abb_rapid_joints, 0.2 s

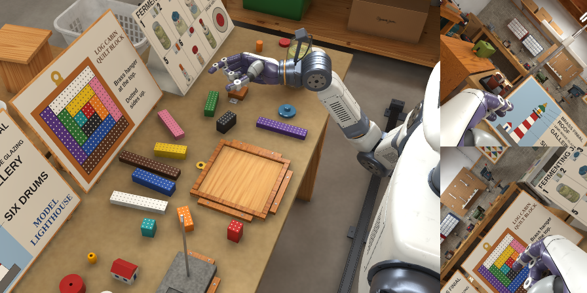R joints 11 29 14 133 42 -61 92, 546 -258 306, 61 79 -10, 78 -61 -10, 46, tips 15 3 125, 15 85 126, 6 44 75, -10 40 66, -21 39 59. L joints -5 19 51 124 80 -63 49, 453 421 257, 65 -76 -6, -76 -65 -3, 96, tips 15 12 123, 21 -106 124, 4 -106 125, -13 -107 122, -28 -104 102. Torso joints 659. Base. Camera 197 569 1043, 27 -62 -74, -92 -39 0
T_ROB_R: MoveAbsJ [11.1,28.5,13.7,132.5,42.0,-61.3,92.1], vmax, fine, tool0;
T_ROB_R: g_MoveTo 46.0;
T_ROB_R: Set_thumb [15.3,3.3,124.5];
T_ROB_R: Set_index [15.2,85.0,125.6];
T_ROB_R: Set_middle [6.0,43.6,74.6];
T_ROB_R: Set_ring [-9.9,40.2,66.1];
T_ROB_R: Set_little [-20.9,39.1,59.3];
T_ROB_L: MoveAbsJ [-4.9,19.1,51.2,123.7,79.9,-63.0,48.8], vmax, fine, tool0;
T_ROB_L: g_MoveTo 96.0;
T_ROB_L: Set_thumb [15.0,12.0,123.1];
T_ROB_L: Set_index [21.1,-105.6,124.2];
T_ROB_L: Set_middle [4.0,-106.2,125.3];
T_ROB_L: Set_ring [-12.6,-106.9,121.5];
T_ROB_L: Set_little [-28.1,-104.4,102.2];
Set_torso [659.3];
Set_base [0.0,0.0,0.0];

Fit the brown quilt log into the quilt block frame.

T_ROB_R: MoveAbsJ [19.7,29.5,3.6,128.8,32.3,-74.2,97.5], vmax, fine, tool0;
T_ROB_R: g_MoveTo 30.9;
T_ROB_R: Set_thumb [15.3,15.3,124.5];
T_ROB_R: Set_index [15.2,74.0,125.6];
T_ROB_R: Set_middle [6.0,43.6,74.5];
T_ROB_R: Set_ring [-10.0,40.4,65.9];
T_ROB_R: Set_little [-20.6,39.0,59.3];
T_ROB_L: MoveAbsJ [-4.8,19.1,51.1,123.6,79.9,-63.0,48.7], vmax, fine, tool0;
